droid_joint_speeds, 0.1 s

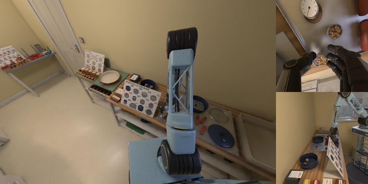R joints 5 41 -18 135 60 17 72, 457 -145 49, -4 6 -100, -87 -49 0, 35, tips 0 -31 176, 30 25 178, 0 28 179, -30 27 178. Torso joints 603. Base. Camera 19 193 933, 66 -9 -74, -13 -99 0

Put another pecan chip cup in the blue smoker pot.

[-0.36, -0.16, -0.51, -0.14, -0.48, 0.43, 0.44, 0.89, 0.000, 0.036, -0.010, 0.000, -0.020, -0.002, 0.000, -0.016, -0.006, 0.000, -0.021, -0.003, -0.001, 0.000, 0.000, 0.00]
